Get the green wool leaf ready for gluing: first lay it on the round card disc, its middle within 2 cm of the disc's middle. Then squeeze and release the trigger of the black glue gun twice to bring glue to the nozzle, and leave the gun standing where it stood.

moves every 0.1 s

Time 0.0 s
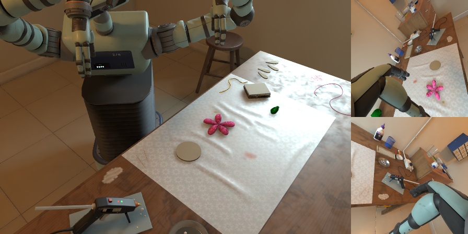C541 R446593409500600500505500400081t513490603i518589604m503590605e373573439 L533593450500600500495500600081t513510603i518411604m503410605e566601514

R499498501 L499498501m500501500
L502505501t500497501i500502501
R499499501 L508517501t500491503i500505502m500503501e503512511
L515528501t500498500i500501500m500501500e504520519
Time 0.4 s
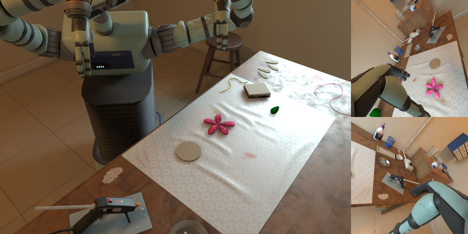C541 R446593409500600500505500400081t513490603i518589604m503590605e374573439 L536599450500600500495500600080t513506605i518414605m503412606e567603517

L521537500500499500500t500486502i500509502m500507500
L524541500500497500500t500500499i500500499m500502500
L526540500500496500500t500496501i500499500
L527537499500494499500t500488500i500503500m500503500
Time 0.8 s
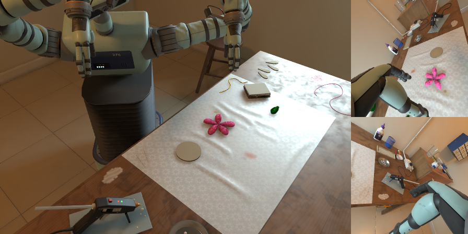C541 R446593409500600500505500400081t513490603i518589604m503590605e374573439 L548618449500600500490500599071t513501605i518419607m503415606e567614529

L527533499500491499500t500500499i500496499m500502500
L527529499499490500500t500501499i500498499m500504500
L528527498499489500500t500504499i500499499m500504500
L528524498500487499500t500498500i500507499m500504500
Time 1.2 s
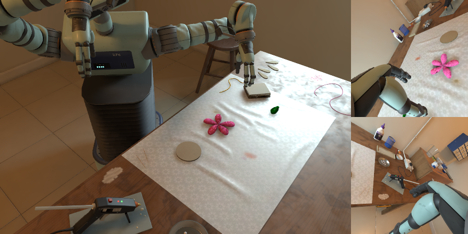C541 R446593409500600500505500400081t513490603i518589604m503590605e374573439 L560632448499600500474500597066t513498605i518420606m504420606e566621535

L528520498500485499500t500497500i500502499m500504500
L528517498500484499500t500496500i500505499m500504500
L528516498500484499500t500496500m500505500
L528514498500483500500t500496500i500505500m500505500e502503495
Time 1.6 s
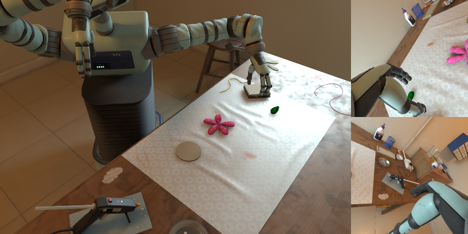C541 R446593409500600500505500400081t513490603i518589604m503590605e374573439 L573641447500600500452499588056t513494605i518426605m504425606e566623537

L528511498500482500500t500496500i500506500m500505500e502499494
L527509497499482499500t500496500m500505500e502495493
L526507497499482499500i500505500m500505500
L521504498500485499500t500496500i500504500m500505500
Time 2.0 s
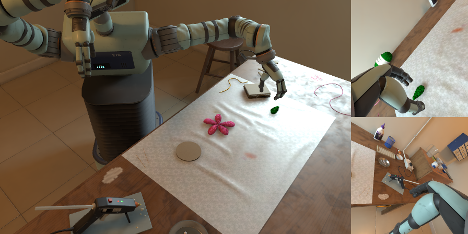C541 R446593409500600500505500400081t513490603i518589604m503590605e374573439 L586646445499600500430500572046t513490605i517432605m504431606e566622535

L515502499500489499500t500495499i500504500m500502499
L508500499500493499500t501482497i500512498m500506498
L503499500t500497500i500503500m500502500
Lt500504501i500498501m500500501
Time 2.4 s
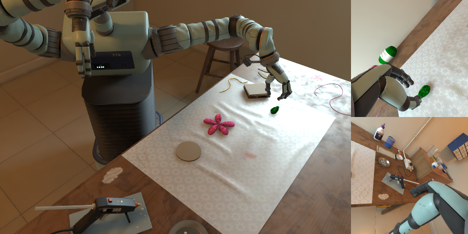C541 R446593409500600500505500400081t513490603i518589604m503590605e374573439 L589647445500600500425500566031t513480604i517439605m504436605e567621533

Li500494501
Lm500499500
hold
L498497501
L498496501
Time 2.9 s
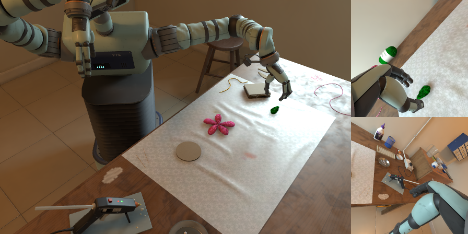C541 R446593409500600500505500400081t513490603i518589604m503590605e374573439 L589647445500600500425500566040t513487605i517434605m504434605e567621533

L498496501
hold
hold
L502505499t500499500i500501500m500501500
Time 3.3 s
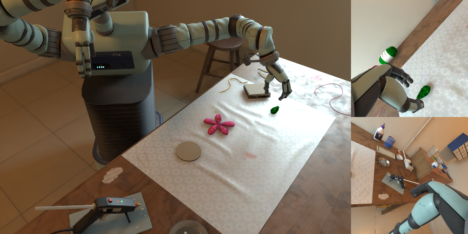C541 R446593409500600500505500400081t513490603i518589604m503590605e374573439 L589646445500600500425500566040t513487605i517434605m504434605e567621533

L504514496t500498500m499500500
L505521494499500501500i500502500m500502500
L505525495
L503521498500501500500t500495499i500503500
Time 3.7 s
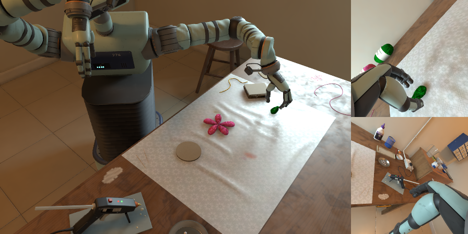C541 R446593409500600500505500400081t513490603i518589604m503590605e374573439 L591656442499600500425499566037t513485605i517436605m503436605e567623532

L501513500t500499500i500501500
L499506500
hold
L499498501t500501500
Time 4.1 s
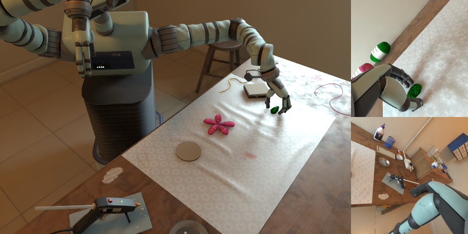C541 R446593409500600500505500400081t513490603i518589604m503590605e373573439 L591660442500600500425500566035t513484605i517437605m504436605e567624532

Lt500497500i500503500m500503500
Lt500491500i500509500m500508500
Lt500488500i500512500m500512500
Lt500489500i500511500m500512500
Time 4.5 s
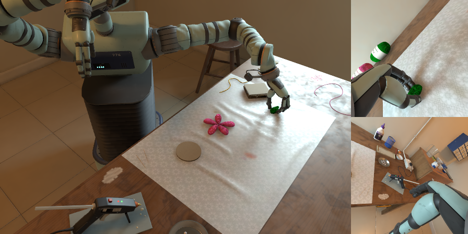C541 R446593409500600500505500400081t513490603i518589604m503590605e374573439 L592660442499600500425500566018t513476605i517446606m504445605e567624532

Lt500496499i500503499m500501499
Lt500494498i500503498m500499499
hold
Lt501492498i500506499m500503500
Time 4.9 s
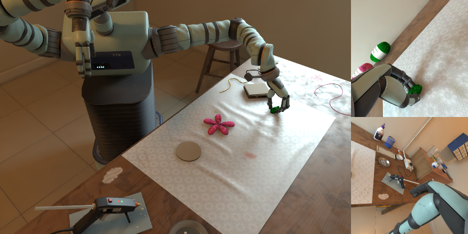C541 R446593409500600500505500400081t513490603i518589604m503590605e374573439 L592660442499600500425500566016t512474604i518446605m504446605e567624532

Li500507499
hold
Lm500502499
L498496501
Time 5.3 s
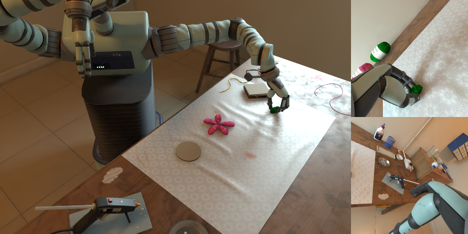C541 R446593409500600500505500400081t513490603i518589604m503590605e374573439 L592660442499600500425500566014t513474604i518448605m504447605e567624532

L495486498500501500500
L489475494500502499500
L479469489500504499500
L470468484500507500500
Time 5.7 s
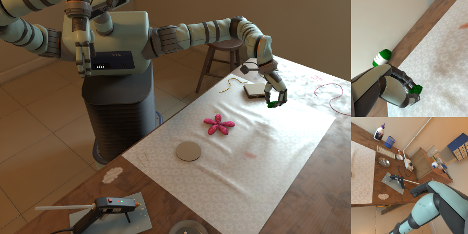C541 R446593409500600500505500400081t513490603i518589604m503590605e374573439 L585650438500600500429500570014t513474604i518448605m504447605e568621529

L463477479500508500500
L458489475500509500500
L456495474500509500500
L456497475499509500500
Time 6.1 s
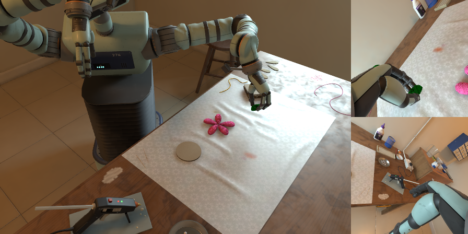C541 R446593409500600500505500400081t513490603i518589604m503590605e374573439 L566646427501600500439500579014t513474604i518448605m504447605e569615519

L456498475499509500500
L456498475500509500500
L456498475500509501500
L456499475500509501500
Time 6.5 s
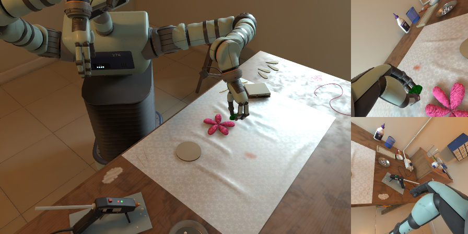C541 R446593409500600500505500400081t513490603i518589604m503590605e374573439 L547646415500600500450500587013t513474604i518448605m504447605e568609506

L456498475499509500500
L456498475499510500500
L456498475500510501500
L456499475500509501500
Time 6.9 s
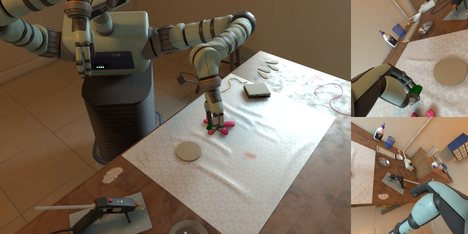C541 R446593409500600500505500400081t513490603i518589604m503590605e374573439 L527646404500600501463499593013t513474604i518448605m504447605e562601490

L457503476499508500500
L459508477499507500500
L468518482499505500500e482497469
L478526488t502493498e487504475
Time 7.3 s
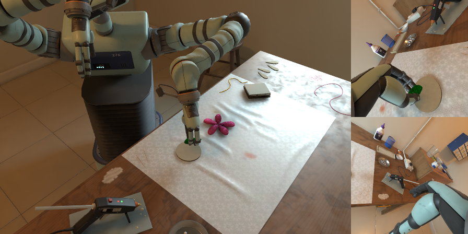C541 R445593409500600500505500400081t513490603i518589604m503590605e374573439 L511653395501600500472500596013t513474604i518448605m504447605e553596475

L488523494499501501500
L496515499
L499507501
hold
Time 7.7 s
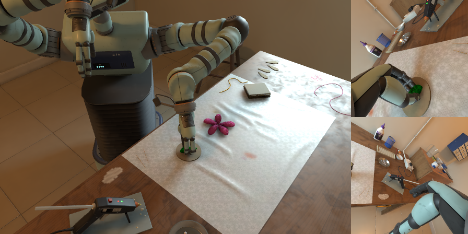C541 R446593409500600500505500400081t513490603i518589604m503590605e374573439 L509659394500600500472500596013t513473604i518448605m504448605e552597471

hold
R498504495497503497500t500501500i500499500 Lt501495499i499504499
R499511487494506495500m500498500 Lt500498500i500501500
R499516481491508493500t500507502i500496501m500497500 Lt500501500i500499500m500499500
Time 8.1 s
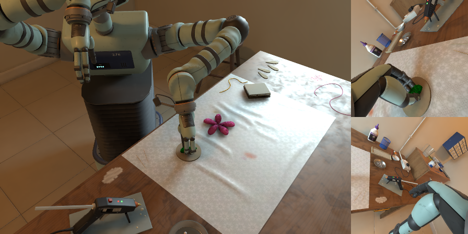C541 R446597405505600494499494400081t513491604i518588604m503589605e373575437 L509659394500600500472500596014t513474605i518447606m504448605e552598471

R499520477489509491500t500502501i500499501 Lt500501500m500498500
R499521476489510490500e493518489 Lt500502500i500498500m500497500
R499521476489511490500t500499500i500499500m500498500e495512493 Lt500502500i500498500m500497500
R499521476488510491500t500501500e496509495 Lt500506499i500493499m500494500
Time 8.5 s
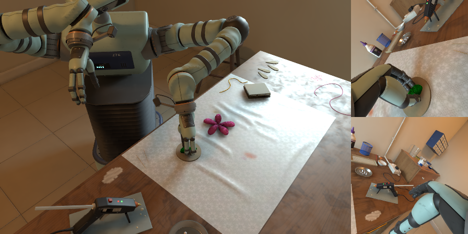C541 R446606393516595475481478404080t513493604i518585605m503586605e370582434 L509659393500600500472500596019t513477605i518445606m503444605e552598472

R500522476488510491500t500502500i500498500m500498500e499507496 L499495501t500502500i500497500m500498501
R500522475489510490500t500506501i500496501m500498500e503506496 L500485501t500506500i500494500m500494500
R500521475489510490500t500502500i500498500m500498500e504506496 L502472502t500503500i500498500m500497500
R499522476488511490500t500505501i500496501m500498500e510505496 L510463508t500508500i500493500m500492500
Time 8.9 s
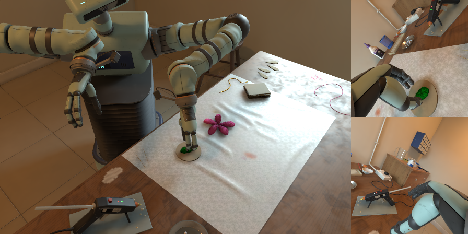C541 R446617380524587456463466413073t513497605i518582606m503584605e370583432 L511651394500600499472501596030t513482604i518439605m503439605e552596473

R499522476488511490500t500511501i500493501m500496500e513507495 L521460514t500502500i500498500m500499500
R501521477489510490500t500501500i500499500m500499500e516506496 L531463519t500505500i500495500m500496500
R501523476489510491500t500508500i500495500m500497500e521507496 L537470522t500502500i500498500m500499500
R500523475489511491500t500495499i500502499m500499500e527508496 L539473523t500504500i500497500m500496500
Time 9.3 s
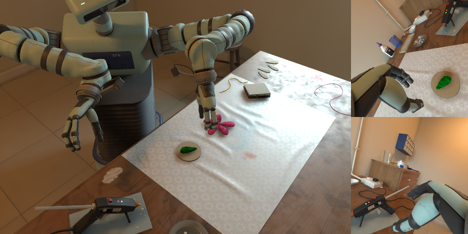C541 R447627368526574438445459428062t513504606i518577606m503581605e377585431 L525636402500600499472501596039t513486604i518435605m503435605e560598486

R500522475489511490500t500502500i500499500m500497500e532507498 L537475522t500502500m500498500
R501523474488511490500t500511500i500493500m500494500e537509500 L529479518t500502500i500498500m500498500
R502524473488511490500t500499500i500500499m500499500e539518498 L520485513
R503525471489510490500t500505500i500496500m500497500e538528496 L509492506
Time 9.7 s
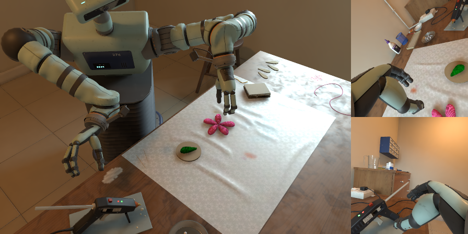C541 R448638355525557422428457446056t513507606i518575606m504577605e392589431 L537629409500600499472501596043t513488604i518433605m503433605e565602496

R504526472489510491500t500492499i500505500m500502500e535536496
R504522478491508493500m500501500e530538496
R504515484494506495500e522531499 L499498501
R501506493497503497500e513518500
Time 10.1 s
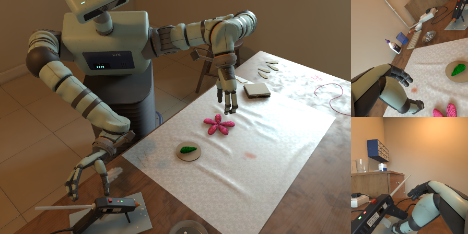C541 R450647345521546414419458458064t513501605i518578606m504578605e405602429 L538629409500600500472500596043t513489604i518433605m503432605e565602496

hold
R499498501
hold
R499499500
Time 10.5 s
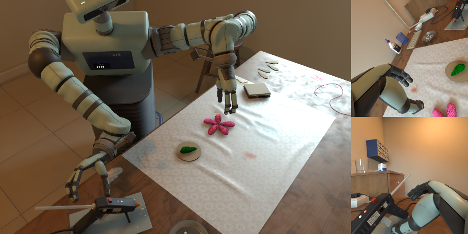C541 R450647345521546413419458459065t513501605i518578606m504578605e406603429 L537629409500600500472501596043t513489604i518433605m503432605e565602496

R501503493
R503507485e512522500
R503509483t500503500m500499500e512528499
R503507484t500500499m500499500
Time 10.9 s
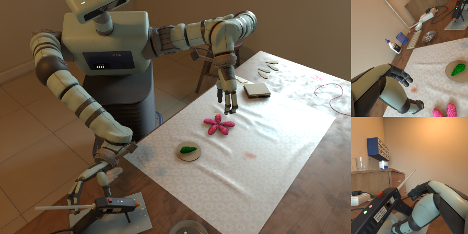C541 R451651338520546414419458459064t513502605i518578606m504578605e409610429 L538629409500600500472500596043t513489604i518433605m503432605e565602496

R502506487t500503500
R501505491t500499500i500499499m500501500
R500501495
Rt500498500
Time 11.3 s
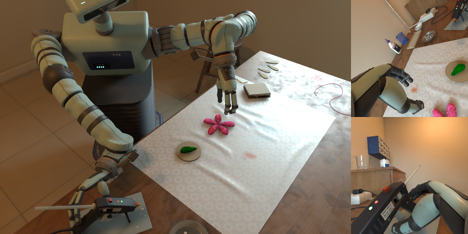C541 R452653334521546414419458459063t513502605i518577605m504578605e411618429 L537629409500600500472500596043t513489604i518433605m503432605e565602496

hold
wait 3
R498498503
R497497504
R497496503
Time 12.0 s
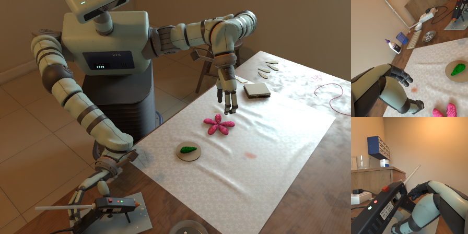C541 R452653335521546413419458459064t513501604i518577605m504578605e411617429 L538629409500600500472500596043t513489604i518433605m503432605e565602496

hold
hold
Rt500503500i500495500m500497500
Rt500508500i500490500m500492500
Rt500512500i500486500m500488500
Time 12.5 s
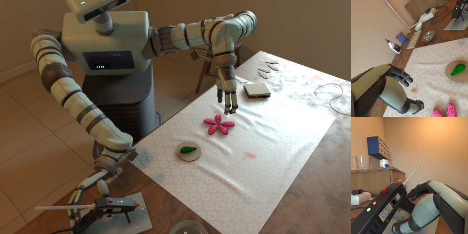C541 R452653335521546413419458459058t513504605i518573605m504575605e411617429 L538629409500600500472500596043t513489604i518433605m503432605e565602496

Rt500512500i500487500m500488500
Rt500499500i500488500m500488500
Rt501500500i500499501m500499500
Rt501517498i500494499m500497499
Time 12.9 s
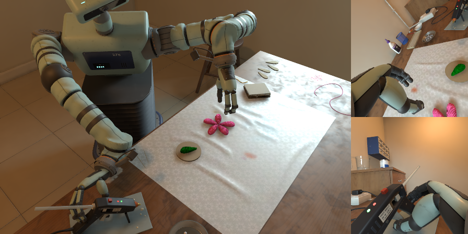C541 R452652335521546413419458459046t513506605i518562606m504567606e411616429 L537629409500600499472501596043t513489604i518433605m503432605e565602496

Rt502535492i499486495m500493497
Rt503542487i499477492m500487496
Rt503535488i499477492m500486496
Rt502524492i500479494m500486497
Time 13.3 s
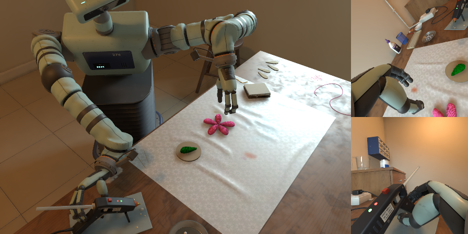C541 R452652335521546413419458459030t513521603i517561605m504567605e411617429 L538629409500600500472500596043t513489604i518433605m503432605e565602496

Rt500506499i500493499m500495500
Rt500496500i500502500m500501500
Rt500496500i499503500m500503500
Rt501499500i499502500m500502500
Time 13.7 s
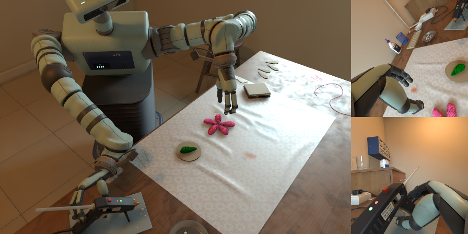C541 R452653335521546413419458459042t512512604i518564605m504569605e411617429 L538629409500600500472500596043t513489604i518433605m503432605e565602496

Rt501501500i499501500m500502500
Rt502498500i500505500m500504500
Rt502496500i500508500m500506500
Rt501495500i500508500
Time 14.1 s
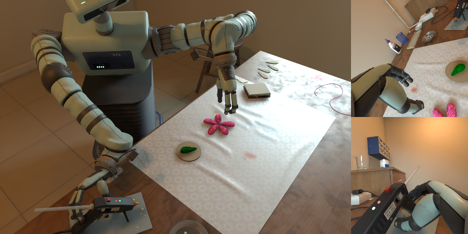C541 R452653335521546413419458459050t513509604i518570605m504574605e411617429 L537629409500600500472500596043t513489604i518433605m503432605e565602496

Ri500504500m500501500
Rt499498500m500498500
Ri500499500m500497500
hold
hold
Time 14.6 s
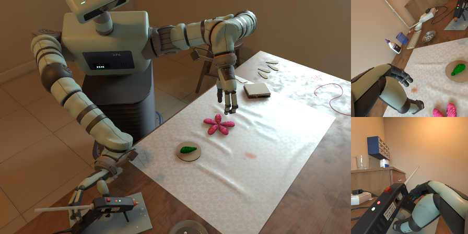C541 R452653335521546413419458459055t513505604i518573605m504573606e411617429 L537629409500600500472500596043t513489604i518433605m503432605e565602496

R497499500500498500500t500499500i500501500m500501500
R496499499499496500500t500504500i500497500m500497500
Rt500509500i500491500m500491500
Rt500513500i500488500m500488500
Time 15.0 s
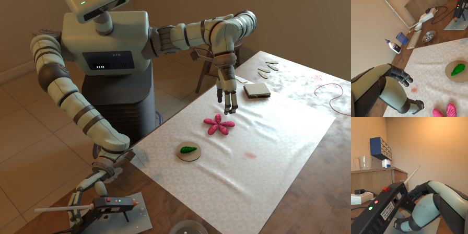C541 R451653334524545414421458456047t513509604i518567605m504569606e409616428 L537629409500600500472500596043t513489604i518433605m503432605e565602496

R498498502t500499500i500488500
Rt500499500i500488500m500501499
Rt501515498i500493499m500495498
Rt502534493i499486496m500491497
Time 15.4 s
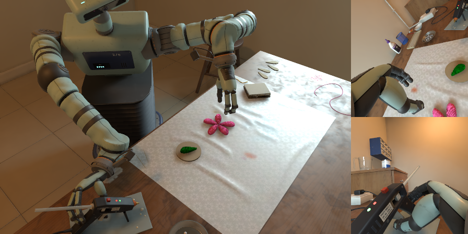C541 R451653334524545414421458456042t513510604i518562606m504567605e409615428 L537629409500600500472501596043t513489604i518433605m503432605e565602496

Rt504544485i499478491m500486496
Rt503537487i499477491m500485496
Rt502532487i499472489m500480494
R499499502501500499500t501524492i499479494m500484497
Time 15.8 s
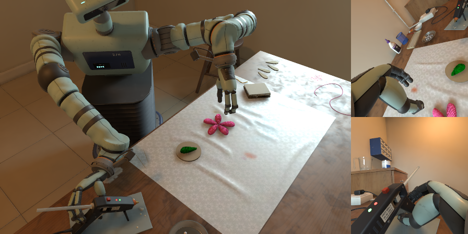C541 R451653334523545414421458456029t513521604i518559605m504565605e409616428 L537629409500600500472501596043t513489604i518433605m503432605e565602496

Rt501508498i500493499m500495499
Rt501500499i500502500m500502500
Rt501500500i500502500m500503500
Rt501502500i500501500m500502500
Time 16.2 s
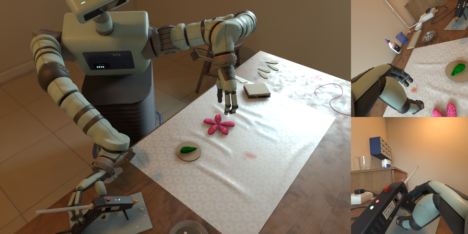C541 R451653334524545414421458456041t512514604i518565605m504570605e409615428 L538629409500600500472500596043t513489604i518433605m503432605e565602496

R498498501t502503500i499500500m500501500
Rt502499500i499504500m500504500
Rt502492500i499511500m499510500
Rt501487500i499515499m499513499
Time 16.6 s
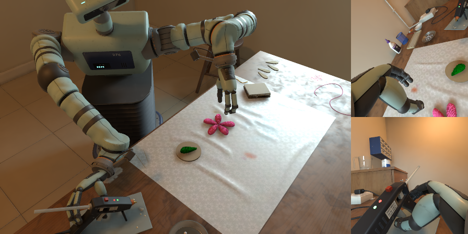C541 R451653334524545414420458456054t513508605i518573606m504577606e409615428 L538629409500600500472500596043t513489604i518433605m503432605e565602496

Ri500510499m499508499
Rt499494500i500503500m500501500
Rt499499500i500499500m500496500
Rm500495500
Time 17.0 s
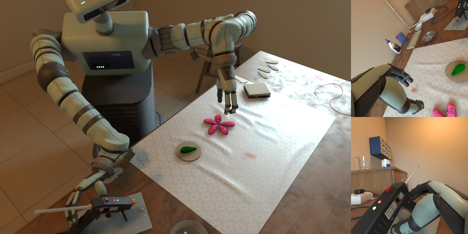C541 R451653334524545414420459456067t513500605i518579605m503580605e409615428 L537629409500600500472501596043t513489604i518433605m503432605e565602496

Ri500499500m500497500
hold
hold
R497494508
R495490516t500499500i500501500m500501500
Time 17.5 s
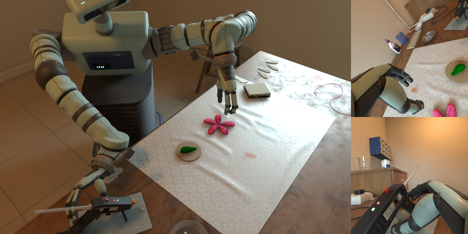C541 R451652336524545414420459456065t513500605i517578605m503578605e408613428 L538629409500600500472500596043t513489604i518433605m503432605e565602496

R493487522e495474503
R491484526500500500500t500498500i500502500m500502500e496468506
R490476529t500499500
R490470529t500498500i500502500m500502500
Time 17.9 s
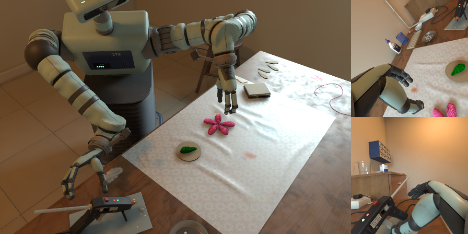C541 R447643348524545414421458456069t512499605i518580605m503580605e405597431 L538629409500600500472500596043t513489604i518433605m503432605e565602496

R491466526t500499500
R492466522
R494472516m500501500
R496481511
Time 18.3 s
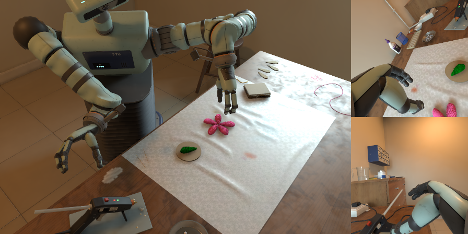C541 R445631356524545414421459456071t512498605i518581605m503581605e400583436 L537629409500600500472501596043t513489604i518433605m503432605e565602496

R498490506
hold
hold
hold
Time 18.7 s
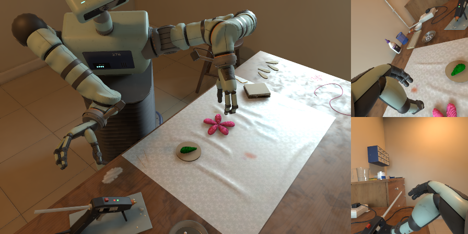C541 R445630357524545414421458456071t512498605i518581605m503581605e400581437 L537629409500600500472500596043t513489604i518433605m503432605e565602496

hold
hold
hold
hold
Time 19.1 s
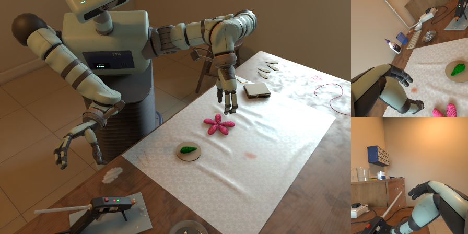C541 R445630357524545414420458456071t512498605i518581605m503581605e400581437 L537629409500600500472500596043t513489604i518433605m503432605e565602496

hold
hold
hold
hold
